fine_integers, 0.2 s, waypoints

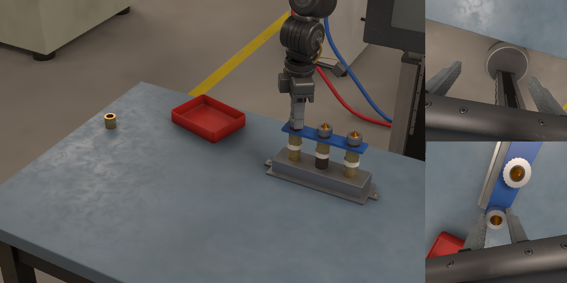R 543 -198 1000, 0 0 -100, 85 53 0, 32. L 345 213 1117, 0 0 -100, 0 -100 0, 110. Base. Camera 1846 272 1851, -74 -39 -55, -46 89 -1
54308,-19810,99985,-15232,-27476,-37,3221,34516,21323,111711,31416,9,-15,11000,0,0,0

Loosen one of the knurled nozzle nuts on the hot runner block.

54285,-19901,99881,-9557,-29920,-34,4221,34586,21453,111705,31423,16,-5,11000,4,0,-13
